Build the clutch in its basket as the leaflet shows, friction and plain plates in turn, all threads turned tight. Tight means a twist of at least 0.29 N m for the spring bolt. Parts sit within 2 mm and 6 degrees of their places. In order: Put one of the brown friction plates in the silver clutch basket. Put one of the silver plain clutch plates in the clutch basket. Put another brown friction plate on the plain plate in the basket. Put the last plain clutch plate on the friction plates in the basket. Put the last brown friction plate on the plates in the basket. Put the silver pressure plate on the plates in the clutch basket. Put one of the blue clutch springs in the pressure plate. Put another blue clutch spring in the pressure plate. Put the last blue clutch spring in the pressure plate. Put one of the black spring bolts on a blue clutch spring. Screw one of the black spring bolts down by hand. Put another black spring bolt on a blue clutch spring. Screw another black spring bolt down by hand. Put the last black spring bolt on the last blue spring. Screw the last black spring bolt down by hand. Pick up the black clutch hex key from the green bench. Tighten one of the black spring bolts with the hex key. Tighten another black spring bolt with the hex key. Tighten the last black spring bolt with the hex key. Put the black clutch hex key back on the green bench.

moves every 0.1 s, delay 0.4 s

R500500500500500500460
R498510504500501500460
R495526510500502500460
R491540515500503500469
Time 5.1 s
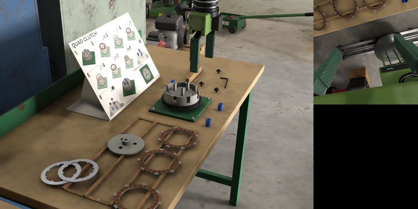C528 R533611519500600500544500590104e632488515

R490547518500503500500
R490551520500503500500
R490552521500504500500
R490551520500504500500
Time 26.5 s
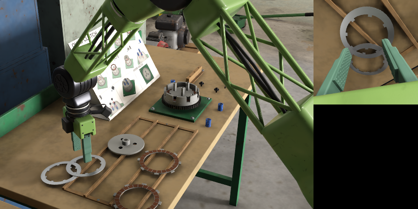C528 R448678504500600500556500417060e514536451

R508522503494500494500
R506524503495500495500
R503516500
R501508499
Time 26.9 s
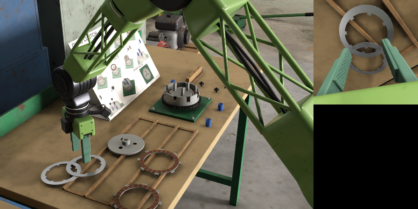C528 R449680504501600499556498417060e513538452

R500505500500500500515
hold
hold
hold
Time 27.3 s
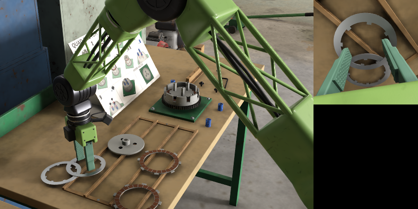C528 R450687505506600494556492417060e510543456

hold
hold
hold
hold
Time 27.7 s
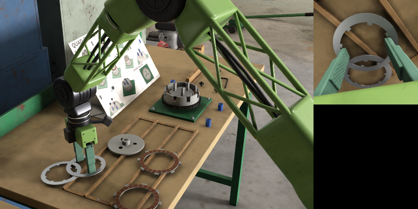C528 R450688505506600494556492417070e510543456

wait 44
R500487500
R501473503
R510468513501499500500
R519474526501498501500
R527481536
R530487540500498501500
R530492542
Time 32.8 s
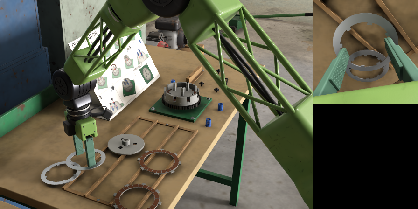C528 R451680506505600495556493417070e512541454

R531492543501499500500
R531491543501498500500
R531491542501498501500
R532491542501498501500
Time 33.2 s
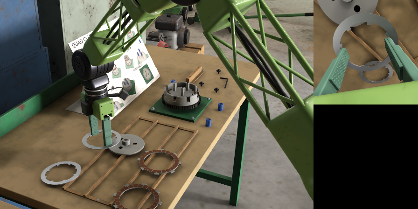C528 R464673523504600495558494419070e524537462

R532492542
R531492543501499501500
R531492543501498501500
R531491542
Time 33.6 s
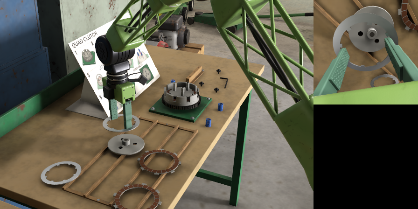C528 R478669541503600497561495421070e534537471

R531492542501498500500
R531493543
R531493543501498501500
R531495543
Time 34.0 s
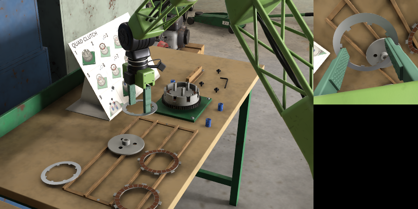C528 R491665559502600497562497422070e543539479

R532497542501498501500
R531501543
R531501542501499500500
R529502539502499500500
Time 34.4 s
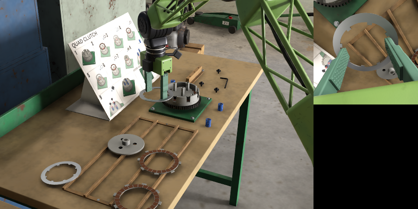C528 R505662577501600498564498424070e551543489

R525501534501498501500
R519500526
R513502519
R507500509501500500500
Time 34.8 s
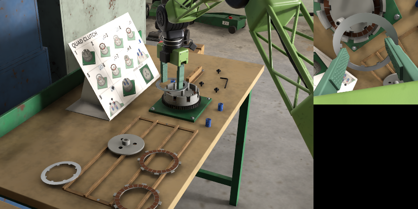C528 R518663595501600500566499425070e559551499

hold
R500499500
hold
hold
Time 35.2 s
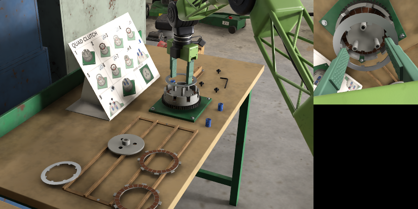C528 R525663603500600500567500426070e562555504

hold
hold
R500510500
R500519500
R500521500
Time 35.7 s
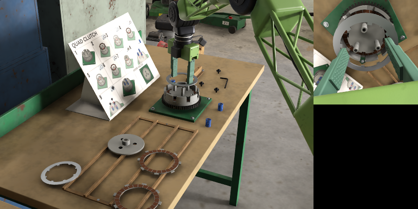C528 R525663603500600500567500426070e563555504

R500516499
R500512499
R500511500
R500509500
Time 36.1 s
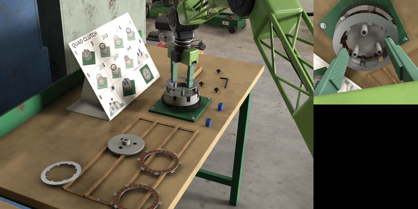C528 R525669603500600500567500426070e562557505

R500507500
R500505500
hold
R500500500
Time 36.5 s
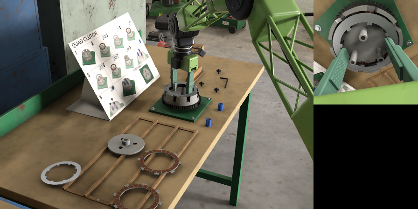C528 R525674603500600500567500426070e561559506

hold
R500499500500500500494
hold
R500500500
hold
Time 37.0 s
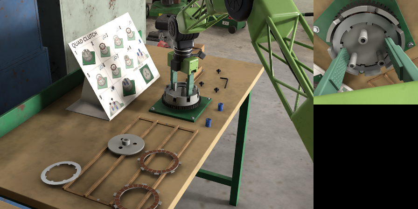C528 R525675603500600500567500426070e561560507

R500498500
R500486500
R500474498500501500496
R497469489500504500500
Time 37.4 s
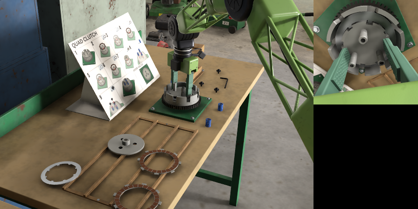C528 R525675603500600500567500426064e561560507

R494472477500508500500
R492479461500511500500
R490492452500513500500
R487503448500514500500
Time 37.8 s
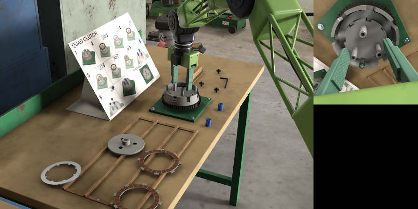C528 R524667602500600500565500424061e562555504

R488504447500514500500
R488507448499513500500
R488510449499513500500
R488511449499513500500
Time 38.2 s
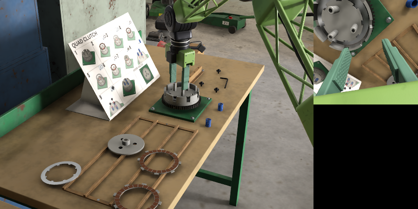C528 R520662583500600501550501413060e560541491

R488512449499513500500
R488513449500513500500
R488513449500513500500
R488512449499513500500
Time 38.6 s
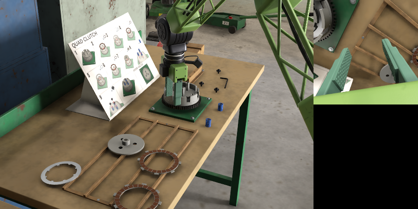C528 R514666561500600501532501405060e556532480

R488513450499514500500
R489513450500514500500
R489512451500513500500
R490511458499511500500
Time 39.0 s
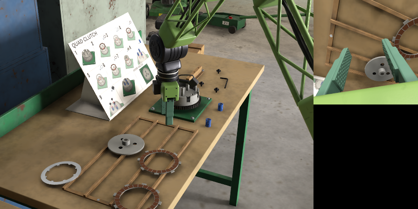C528 R509672539500600501513501401060e551526470

R492509465499509500500
R495506475499506500500
R496504484500504500500
R498503492
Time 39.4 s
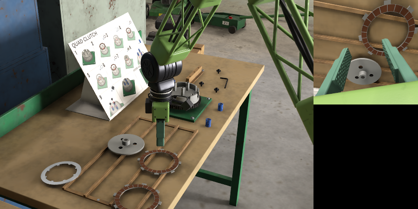C528 R504677521500600501495501400060e547523463

hold
hold
hold
hold
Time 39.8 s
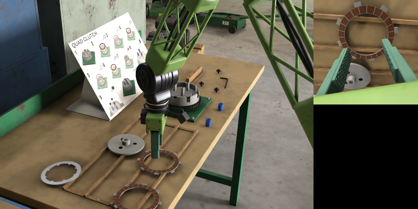C528 R502679511500600501487501401060e544522458

R504510500
R507520500
R505522500
R502517499
R501509499
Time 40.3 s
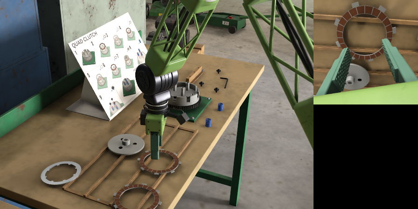C528 R503681511500600501487501401060e543522459

R500503500500500500516
R500500500
hold
hold
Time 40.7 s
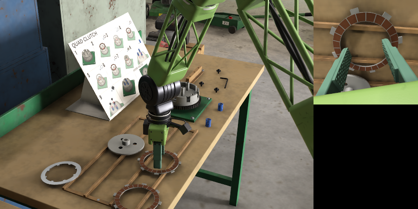C528 R504688511500600500487501401060e541526463

hold
hold
hold
hold
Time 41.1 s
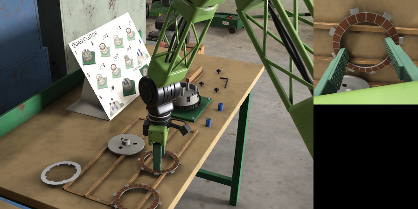C528 R504688511500600500487501401071e541526463

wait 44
R500486500500501500500
R501471503
R504466517500503501500
R507472535500504500500
R510479548500505500500
R511483551500505500500
R511487554500505500500
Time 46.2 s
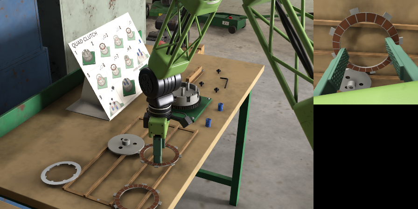C528 R504680512500600501486501401071e544523460

R511487554500505500500
R512487553500505500500
R511487553500505500500
R511487554501505500500
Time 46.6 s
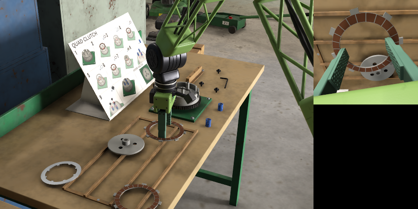C528 R509671535500600500477500403071e552524467

R511489554501505500500
R512492554501505500500
R512496555500505500500
R511498555500505500500
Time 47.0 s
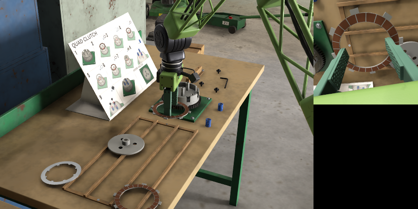C528 R514665555500600500471500404071e556528475

R511501555501505500500
R510502551501504500500
R510502545501504500500
R507502535501503500500
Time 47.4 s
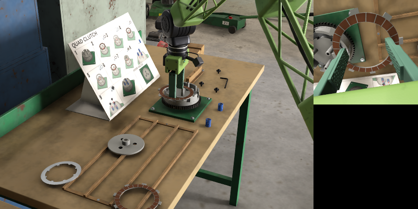C528 R520662581500600499463499407071e560540490

R505500524501502500500
R503500513
R501500504
hold
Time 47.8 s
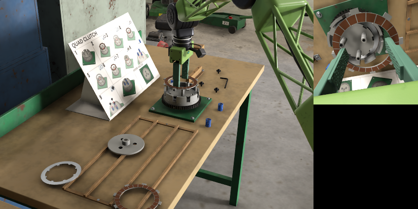C528 R524663600500600500458500409071e562552502

R499500499500500500500
hold
R500501500
R500510500
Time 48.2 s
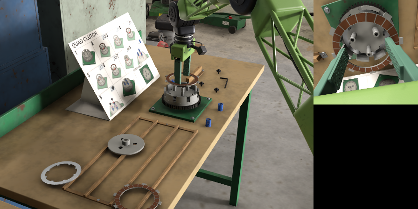C528 R525663604500600501457500410071e563555504

R500519501
R500520501
R500516500
R500512499
R500511500
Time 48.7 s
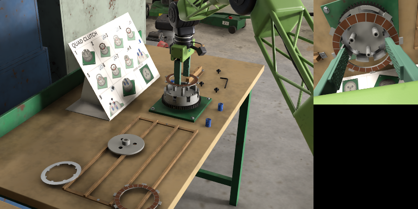C528 R525664603500600501457500410071e562555504

R500509500
R500508500
R500505500
hold
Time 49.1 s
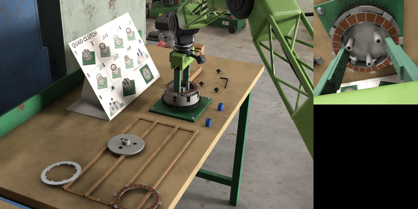C528 R525672603500600500457500410071e562559506

hold
hold
R500500500500500500493
R500500500
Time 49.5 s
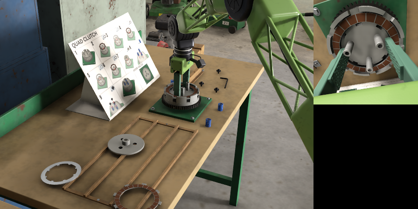C528 R525675604500600500457500410071e561560507

hold
hold
R500498500
R500486500
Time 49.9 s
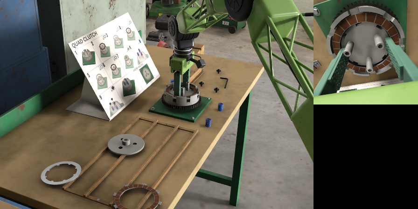C528 R525675604500600500457500410064e561560507

R499473498500499500496
R492468490500492500500
R483473480500485500500
R473485469500481500500
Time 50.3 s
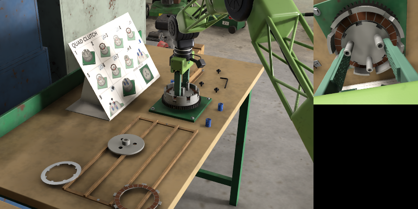C528 R525674604500600500457500410064e561560507

R468494462500479500500
R464501458500478500500
R464502457500478500500
R465504457499478500500
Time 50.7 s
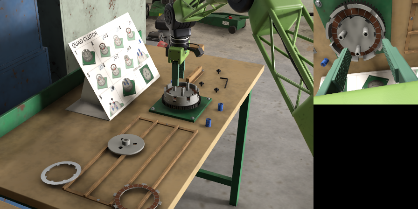C528 R518662596500600501474501403060e559550499

R465507458499478500500
R465508459500478500500
R465509458500478500500
R465508458500478500500
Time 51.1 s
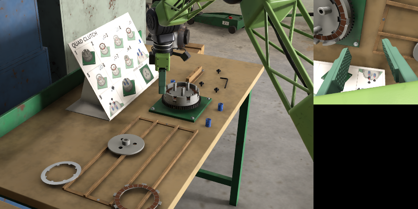C528 R505663580500600501503501400060e552545491

R465508458500478500500
R464508458500478500500
R465509458499478500500
R465509458499479500500
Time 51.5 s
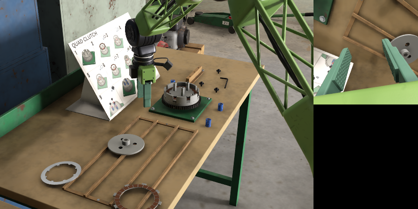C528 R489666562500600501535501407060e543540481

R465508459500479500500
R465509458500478500500
R465509458500478500500
R465508458500478500500
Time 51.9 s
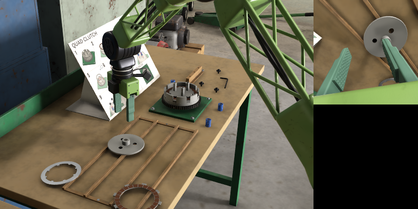C528 R474670545500600500564500423060e534538472

R465508458499478500500
R465509458499478500500
R465509459500479500500
R467508461500480500500
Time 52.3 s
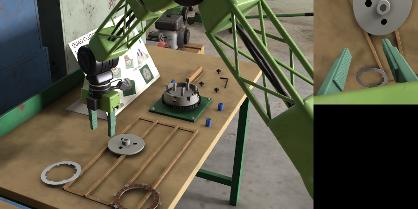C528 R457674525500600501587501451060e521538461

R470507464500481500500
R476506472500485500500
R482503479500489500500
R488502486499492500500
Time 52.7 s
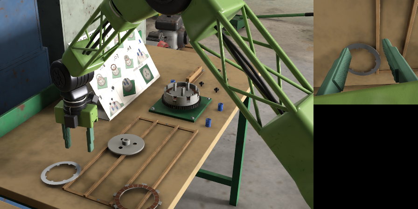C528 R442678507500600501598500481060e511540452

R491502489499494501500
R495502494
hold
hold
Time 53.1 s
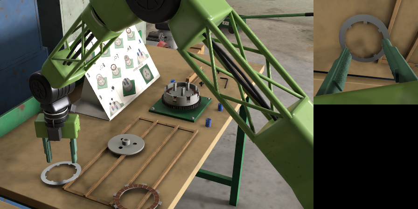C528 R433680497500600500600500499060e505541447

hold
R502510504498500495500
R503520507496500490500
R502524506
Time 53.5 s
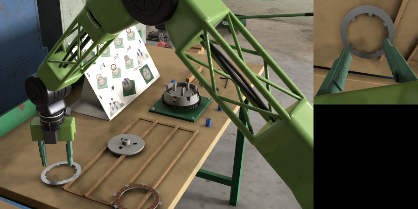C528 R432680496499600500600501502060e505542446

R502516502499501497500
R501507500
R499505500500500500514
hold
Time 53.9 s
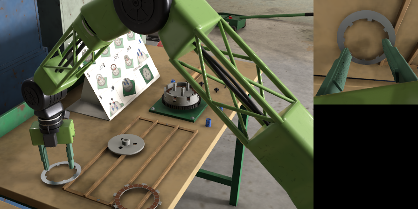C528 R433687498508600496600492502060e500549450

hold
hold
hold
hold
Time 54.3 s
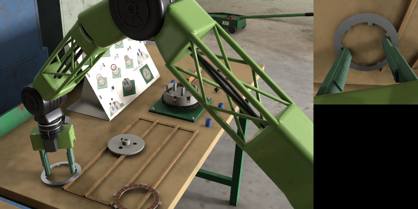C528 R433689498509600496600491501060e499550450

hold
hold
hold
hold
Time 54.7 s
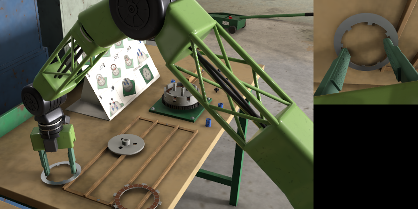C528 R433689498509600496600491501069e499550450

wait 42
R500486500
R502472503
R512467514500500501500
R522475526500501501500
R530483535
R534488539501501501500
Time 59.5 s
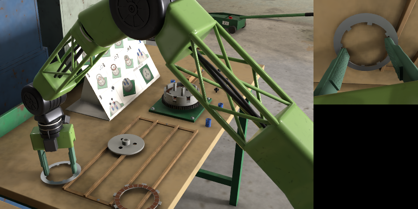C528 R433685498509600496600491501070e501547449

R536492542
R535492542
R534491542501501501500
R535491541
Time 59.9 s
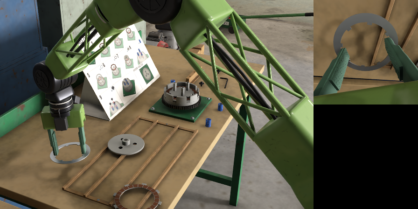C528 R443675509507600496600493500070e512542455

R536491541
R535492542500501501500
R535493541501501501500
R535492541
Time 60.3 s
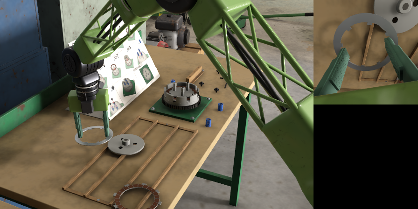C528 R459672527506600497600494499070e522540464

R534492541501500501500
R535492542501501501500
R536491541
R535492541500501501500
